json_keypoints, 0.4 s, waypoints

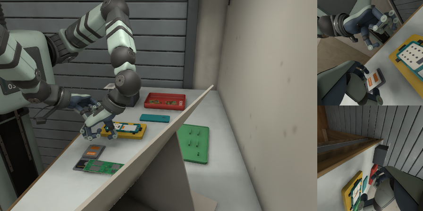R 334 85 55, 74 21 -64, -28 96 -1, 28, tips 13 11 90, 13 67 92, 5 37 62, -8 34 55. L 407 3 32, 5 -3 -100, 88 48 3, 28, tips 13 -11 91, 13 -68 91, 5 -37 62, -8 -34 55. Base. Camera 773 -390 376, -37 83 -41, 91 41 1
{"right": {"points": [245.0, 59.9, 132.3, 340.3, 61.7, 55.6, 326.9, 108.0, 55.1], "thumb": [13.0, 11.2, 90.4], "index": [13.2, 67.4, 91.9], "middle": [5.0, 36.5, 62.3], "ring": [-8.2, 33.6, 55.3]}, "left": {"points": [401.1, 6.8, 151.9, 428.2, 14.3, 32.8, 386.0, -8.8, 31.4], "thumb": [13.0, -11.5, 90.7], "index": [13.2, -67.6, 91.3], "middle": [5.5, -36.8, 62.1], "ring": [-8.4, -34.3, 54.9]}, "base": [0.0, 0.0, 0.000]}

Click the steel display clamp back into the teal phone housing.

{"right": {"points": [244.8, 59.3, 132.4, 340.2, 61.1, 55.8, 326.7, 107.5, 55.3], "thumb": [13.3, 10.7, 90.2], "index": [13.2, 67.5, 91.9], "middle": [5.0, 36.4, 61.8], "ring": [-8.3, 33.6, 55.4]}, "left": {"points": [394.9, -21.0, 134.3, 418.6, -15.1, 14.4, 372.5, -28.7, 14.3], "thumb": [13.0, -11.6, 90.6], "index": [13.4, -67.0, 91.1], "middle": [5.5, -36.3, 61.4], "ring": [-8.4, -34.3, 55.0]}, "base": [-0.2, -0.2, 0.000]}
